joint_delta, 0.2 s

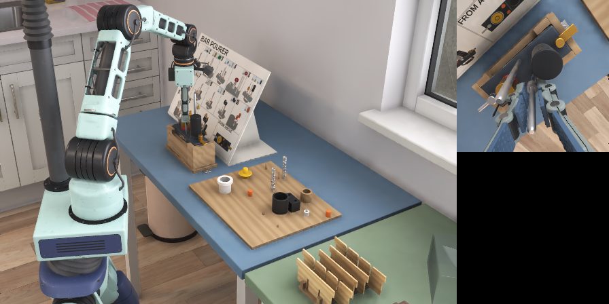R joints -71 34 -13 83 9 64 59, 290 494 158, -1 1 -100, -5 -100 -1, 15. Torso joints 409. Base. Camera 188 -1323 1001, 12 87 -48, 99 -13 1

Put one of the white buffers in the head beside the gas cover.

R502512504518503469498494
